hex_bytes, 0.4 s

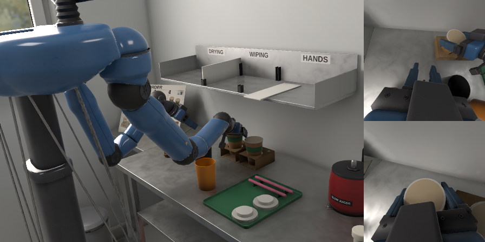R 190 617 1595, 33 57 75, 92 1 -40, 85. L -7 558 1612, 63 71 31, 45 0 -90, 31. Base. Camera 724, -3 31 95, 99 10 0

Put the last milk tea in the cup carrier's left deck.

7588038668008008002E5800800800800800800ABF800800800
